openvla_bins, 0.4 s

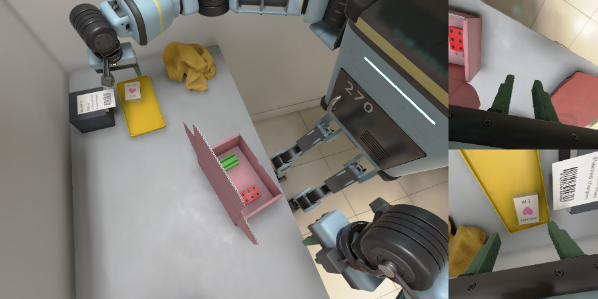R -315 -236 660, -14 14 98, -95 25 -18, 72. L 188 207 428, -12 46 88, 52 78 -33, 29. Base. Camera 646, 5 -42 -91

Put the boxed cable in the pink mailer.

114 128 167 133 134 138 167 128 128 128 128 128 128 66 128 128 128
